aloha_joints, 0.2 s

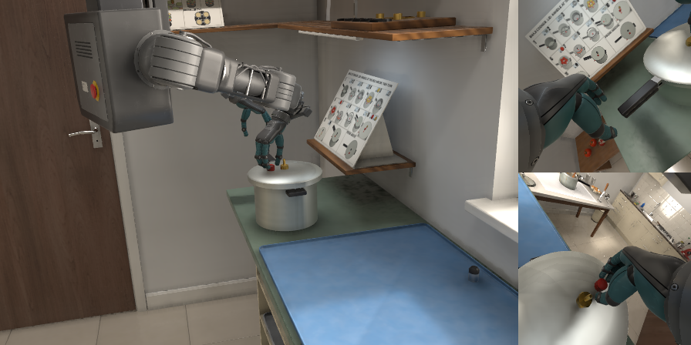R joints 70 -10 -90 42 101 -104 -134, 463 67 204, 0 0 -100, -99 -13 0, 30, tips 15 24 124, 24 70 126, 6 69 125, -10 40 66. L joints 46 66 -59 99 72 -46 0, 565 324 245, 1 0 -100, -87 49 -1, 60, tips 15 -9 124, 21 -84 125, 4 -84 125, -12 -85 122. Torso joints 564. Base. Camera -391 -1280 687, 49 82 -31, 85 -53 -6
[0.804, 1.154, -1.024, 1.735, 1.253, -0.798, 0.000, 0.63, 0.015, -0.009, 0.124, 0.021, -0.084, 0.125, 0.004, -0.084, 0.125, -0.012, -0.085, 0.122, 1.230, -0.173, -1.577, 0.727, 1.767, -1.810, -2.334, 0.32, 0.015, 0.024, 0.124, 0.024, 0.070, 0.126, 0.006, 0.069, 0.125, -0.010, 0.040, 0.066, 0.564, 0.000, 0.000, 0.000]

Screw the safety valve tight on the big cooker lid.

[0.805, 1.154, -1.024, 1.734, 1.254, -0.799, -0.001, 0.63, 0.015, -0.009, 0.124, 0.021, -0.085, 0.125, 0.004, -0.084, 0.125, -0.012, -0.085, 0.121, 1.224, -0.181, -1.579, 0.711, 1.761, -1.808, -2.341, 0.21, 0.015, 0.029, 0.124, 0.024, 0.064, 0.126, 0.006, 0.065, 0.126, -0.010, 0.040, 0.065, 0.564, 0.000, 0.000, 0.000]
